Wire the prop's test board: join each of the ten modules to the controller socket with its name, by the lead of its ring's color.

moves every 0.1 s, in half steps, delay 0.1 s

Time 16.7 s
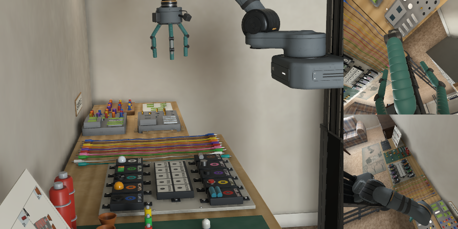C512 R497551751499600500494500600128e542461716

hold
R496498484497498499500
R491496460493496499500
R484494434487494497500
R481494413483492497500
R476494404483492497500
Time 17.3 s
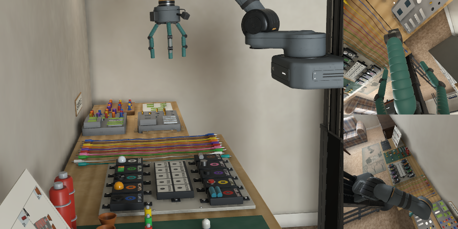C512 R494550738501600491490509599128e540461712

R477492402481492498500
R478492404480490497500
R478492404480490497500
R476492404480492497500
R476492404480492497500
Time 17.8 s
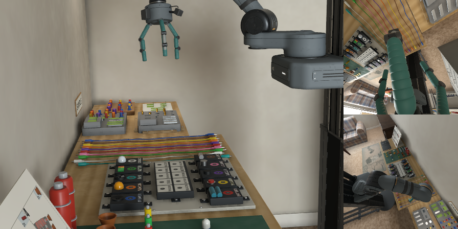C512 R488548711505597474482526595128e535461705

R478492404483492497500
R478494404482492496500
R479494405482490496500
R478494408480490497500
R479494419483494497500
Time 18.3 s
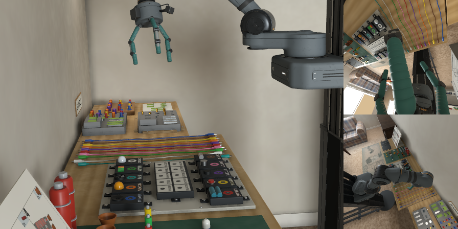C512 R482546684512591459475542587128e527465697

R483494432487494497500
R488494450490496498500
R492496466493498499500
R495500482495498498500
hold
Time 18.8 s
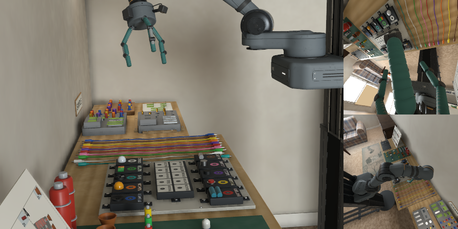C512 R479545672516587453473550582128e523468693

hold
hold
hold
hold
R500508500e502506499
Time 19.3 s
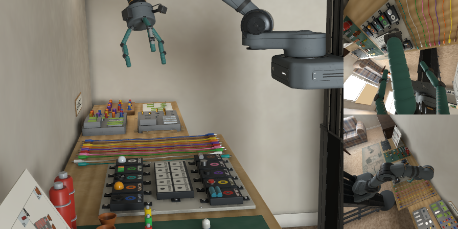C512 R478545672516586452473550582128e523468693

R500520500e502518499
R500532500e502532499
R500542500e500540500
R500550500e500542500
R500546500e500540500
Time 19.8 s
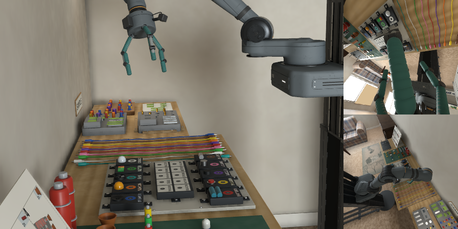C512 R479555672516586452473550582128e522476693

R500540500e500538500
R500538500e500538500
R500536500e502538499
R500538500e502538499
R500538500e502538499
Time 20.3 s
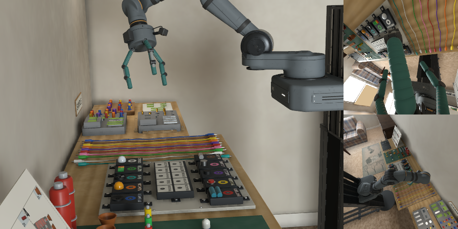C512 R479566672516586452473550582128e522487693

R500538500e500540500
R500540500e500540500
R500540500e500540500
R500540500e500540500
R500538500e502540499
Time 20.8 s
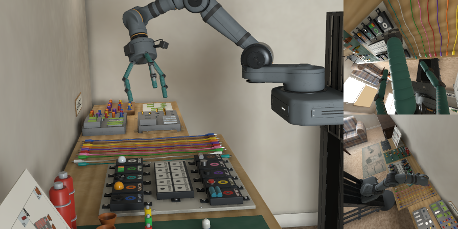C512 R479577672516586452473550582128e522498693

R500534500e502540499
R500524500e504534500
R500512500e503518501
hold
hold
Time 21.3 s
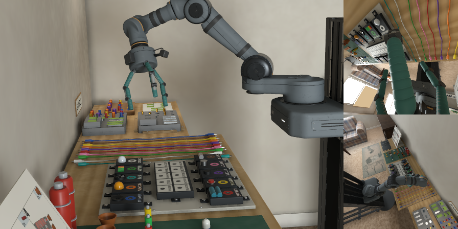C512 R479582672516586452473550582128e523505693

hold
hold
R511504477503498501500
R522506451505496502500
R532508426508492503500
R537510414508490503500
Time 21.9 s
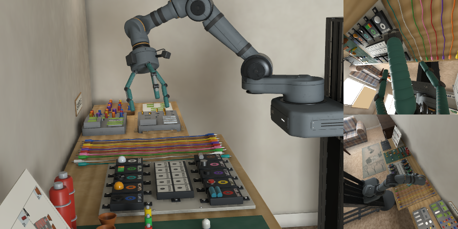C512 R482583664516588455471548583128e526500686

R540512410508490503500
R540512410509490504500
R541510409509490504500
R541510409508490503500
R541512412508490503500
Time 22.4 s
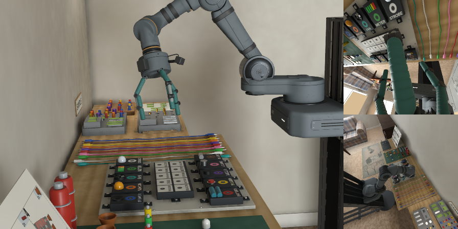C512 R493587639516592464461540583128e535493668

R541514412509490504500
R540514410509490504500
R540514410506490504500
R539514413506490504500
R539514417507492505500
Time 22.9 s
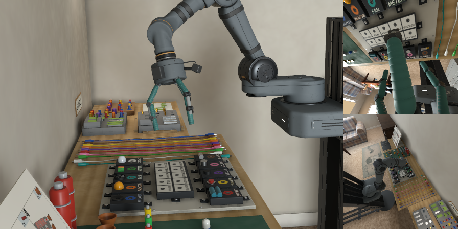C512 R504590614516595473452532582128e541491652

R533512427506492504500
R525510443504494503500
R516508461502496504500
R512504476501498502500
R507500487
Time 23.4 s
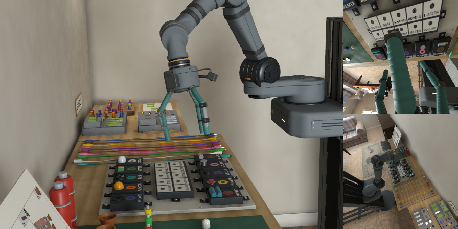C512 R511593598514597478447526581128e544492641

hold
hold
hold
hold
R503504519496490497460
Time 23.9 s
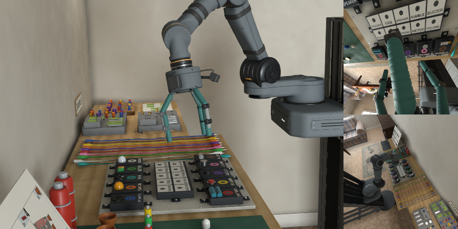C512 R512593597514597478447526581128e544491641

R507506537492482493460
R510508555488476490460
R513508565486470487460
R514508567486468485460
R514510567487468484460
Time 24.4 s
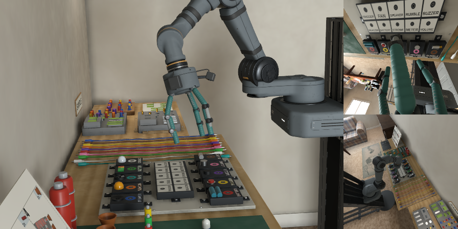C512 R515595610527593474434538565099e537493651

R514510567488468486460
R514510567490468485460
R512510568491468482460
R512512568491468482460
R511512566493470481465
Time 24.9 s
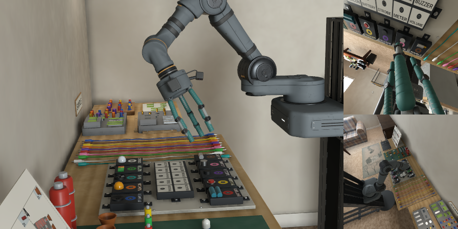C512 R518598629548584476425554538053e526500660

R513510565494468483500
R513510565495468482500
R511512566497468481500
R511514566497468481500
R514518563498470479500
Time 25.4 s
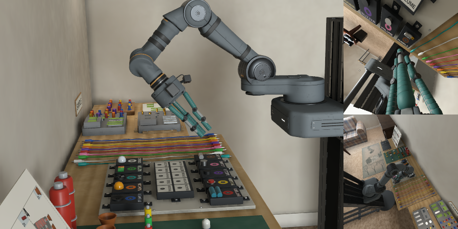C512 R522601648568573489428569512023e515511664

R520536553499474476500
R523556540500480473500
R521562523501488475500
R516558510501494479500
R513544503501498488500
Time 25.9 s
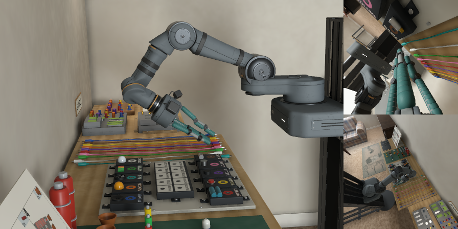C512 R527614659584554502446584499023e503532663

R509530500501500493500
R504514498
R500504500
hold
hold
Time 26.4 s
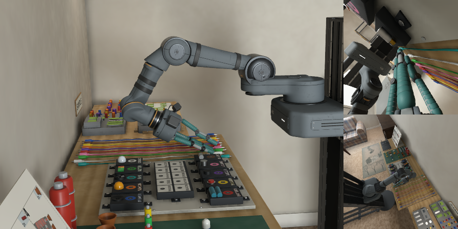C512 R528619659587550502450587499023e501537663

R513502500500498500500
R530506501500496500500
R536508500498494501500
R534510501
R521514501500498500500
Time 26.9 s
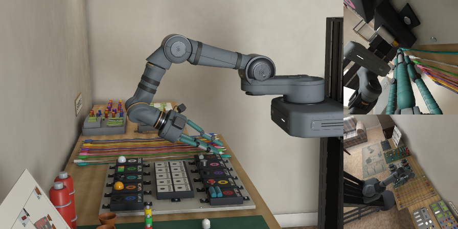C512 R535621659586550505450586496023e502534661

R509516500
R503514501
R500512500501500502477
R500508500
R500506500
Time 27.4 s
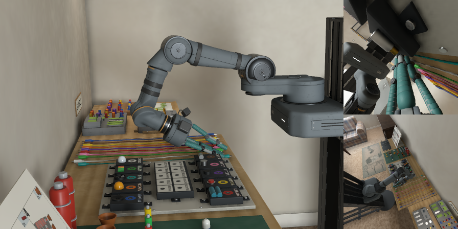C512 R537624659586550505450586497019e502536661

R500504500
R500506500
hold
hold
hold
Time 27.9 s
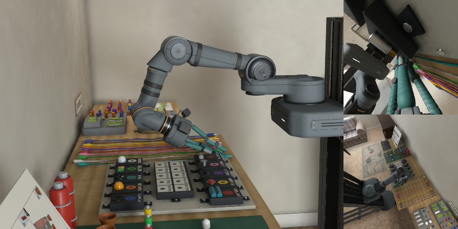C512 R537625659586550505450587497015e501536661

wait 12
R498476496498500505500
R494444492499500512500
R486420487498502519500
R478414480498504523500
R467426470500508527500
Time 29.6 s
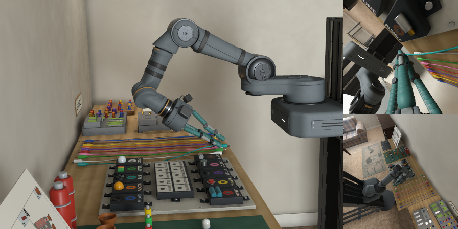C512 R533609656578563503437578497015e511516661

R459446460501512529500
R455466456500514531500
R451480456500516531500
R450486454502518530500
R450488454503516532500
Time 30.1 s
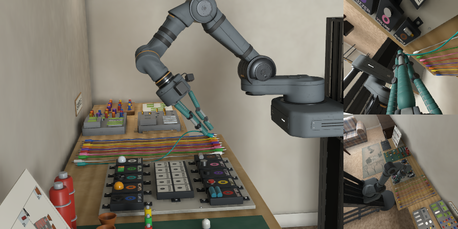C512 R521600644556583495418556508015e524502660

R451488453504516534500
R451488453504516534500
R450490454506516533500
R450494454507516532500
R450498454507516532500
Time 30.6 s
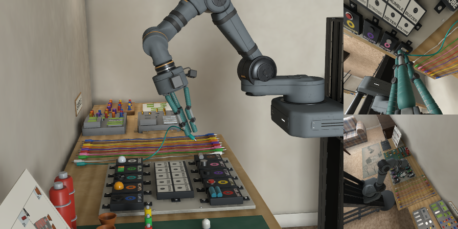C512 R507597631527596494407527524015e534495655

R450498454508516534500
R450500454510516533500
R450502454512516532500
R447506453514516531500
R447508453514516531500
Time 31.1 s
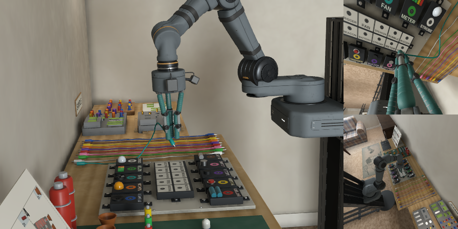C512 R493597618497600502408496539015e539494644

R447510453514516531500
R447510453515516530500
R447510453516516532500
R447510453516516532500
R447512453517516529500
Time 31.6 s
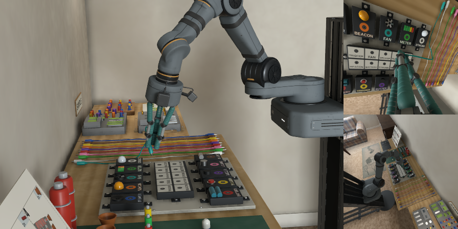C512 R479600605471594518420466550015e538500625

R448518455518514527500
R454530463514510520500
R464538473508506512500
R477534485
R487526491
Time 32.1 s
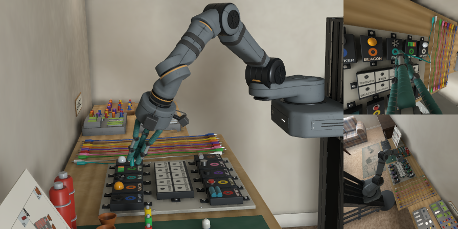C512 R468608595460586531431450552015e533513609

R495514498
hold
R499500503
hold
hold
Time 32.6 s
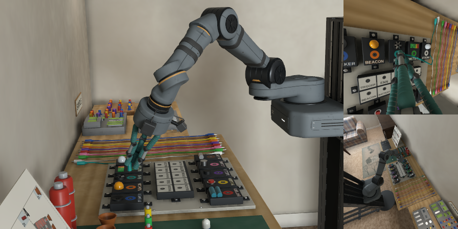C512 R467609595460586530431450552015e532514608

hold
hold
hold
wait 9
R504508498501500502500
R507514496
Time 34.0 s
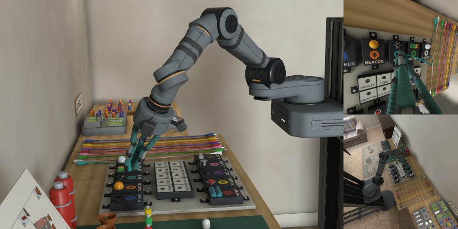C512 R467610595460586530431449552015e532515608

R507512496501500502500
R502508499
R501510502
R501510502
R500510500
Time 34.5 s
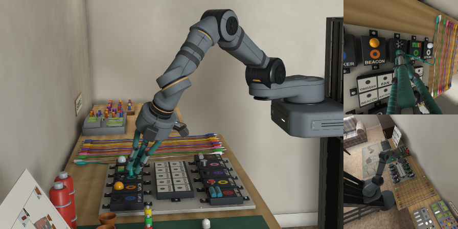C512 R468613595459586531432448552015e532516607

R500510500
hold
hold
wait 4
R500512500
R500518500
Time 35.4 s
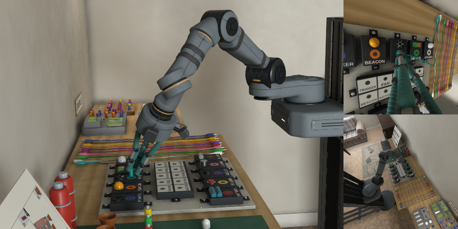C512 R468614595458585531432448552015e532516607

R500522500
R500524500
hold
hold
hold
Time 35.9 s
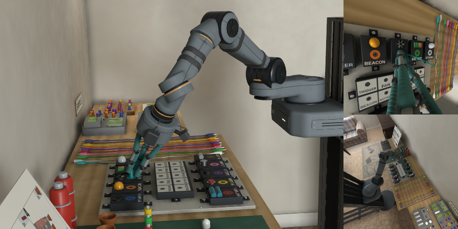C512 R468615595457585531433447551015e531517606

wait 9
R501508502
R501500502
R501498502
hold
hold
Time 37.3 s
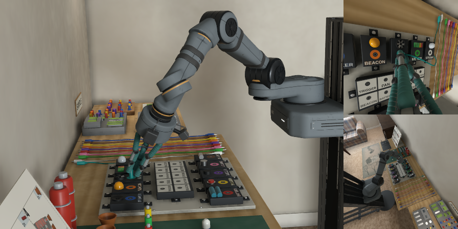C512 R468615595459586530431449552015e531517607

R502498499
hold
hold
R503498501500500500510
R503498501500500500508
hold
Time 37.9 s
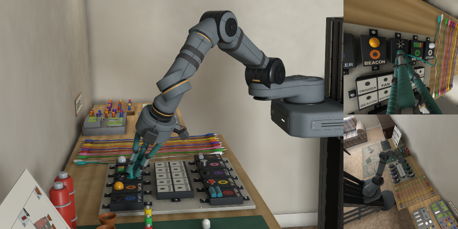C512 R468614595459586531431449552020e531516607

hold
hold
hold
R509476491
R520452483
R533430477500502500500
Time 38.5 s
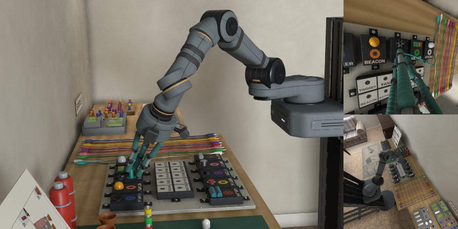C512 R470611593459586530431449552023e534513607

R537420479498508496500
R526424489495518491500
R512440505492526488500
R497466520489532488500
R486486530486534487500
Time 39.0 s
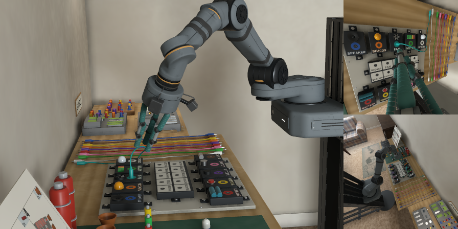C512 R476592591469590531437456564023e537508609

R481496532485532488500
R479498533486532489500
R479500533487532491500
R481500532485532492500
R481500534483532493500
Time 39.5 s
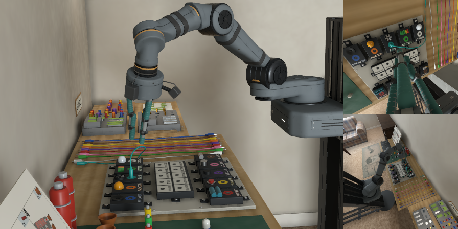C512 R471591599488596525457473586023e526512617

R479498533481532494500
R479498533482532496500
R481498532482532496500
R481498534482532496500
R481498534481532498500
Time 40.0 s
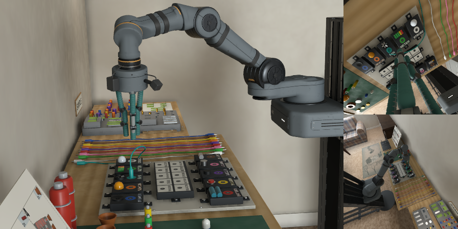C512 R466590609499600510484490598023e519514628

R481500534482532500500
R483500533482530500500
R481502534481530503500
R481502534481532503500
R481502534481532503500
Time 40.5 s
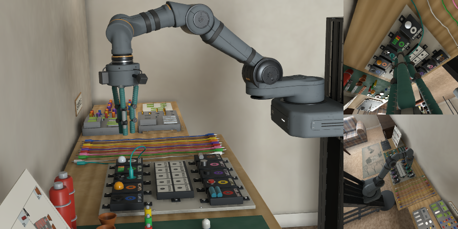C512 R460591618499600492515508599023e518510641

R481502534482532505500
R483504533483532506500
R483506533484532508500
R484506535484530508500
R484508535484530508500
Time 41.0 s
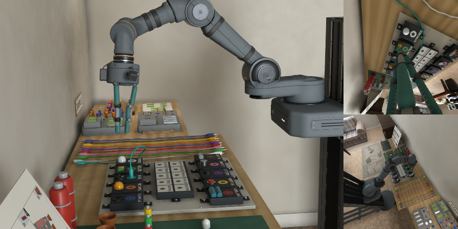C512 R455592628489597478543525587023e521505652

R482508536485532510500
R483508533486532512500
R485510532486532512500
R485510532487532514500
R483510533487530514500
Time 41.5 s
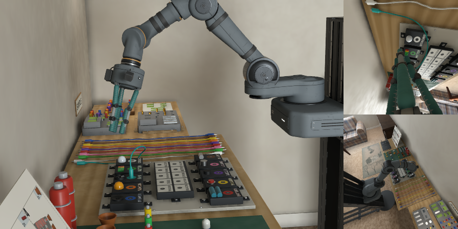C512 R451594637471591470563542565023e525500659

R485510532489530514500
R485512532489532514500
R484510531490532516500
R482510531491532518500
R484510531491532518500
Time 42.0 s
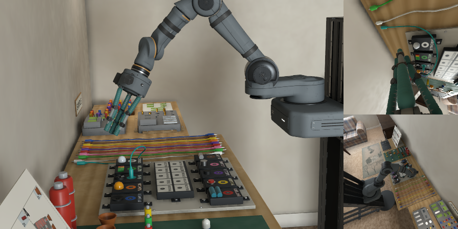C512 R446597647450582472572558539023e528499661

R485510532493532517500
R483510533495532516500
R482510531496534518500
R481512530497532520500
R480522526498528523500
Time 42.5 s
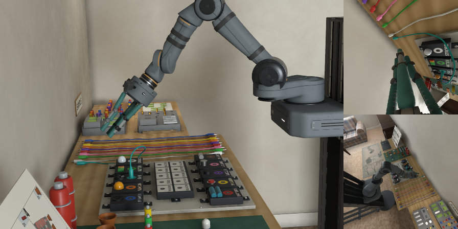C512 R442601656431571486570571513023e531505655

R475532522498524528500
R476540514498516528500
R477542507499508525500
R481534503500504518500
R487522500502502513500
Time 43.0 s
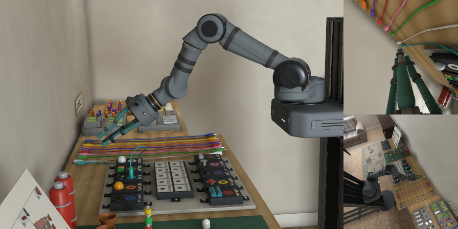C512 R437612660416554495554584502023e530524653

R492508497
R497500499499500503500
hold
hold
R486504494499500503500
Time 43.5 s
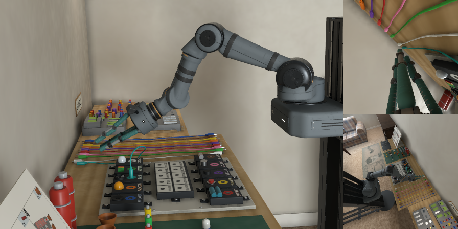C512 R436613660414551496550586502023e530526653

R472508489499502507500
R461514486500502509500
R457516481501502511500
R454518481499502512500
R457520481498502510500
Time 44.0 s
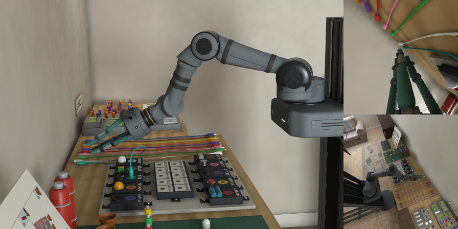C512 R427617656410544497544590502023e524536650

R468524485501502506500
R481526489
R491522496
R496518500
R497514499
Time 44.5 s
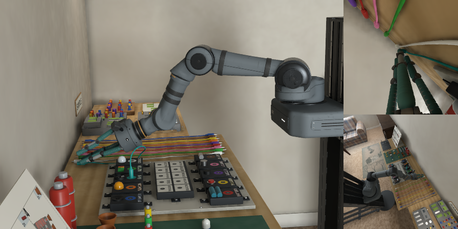C512 R420623654409540498540591501023e521545648

R499512498500500500477
R500510500
R498510501499500498500
R499510503
R499510503
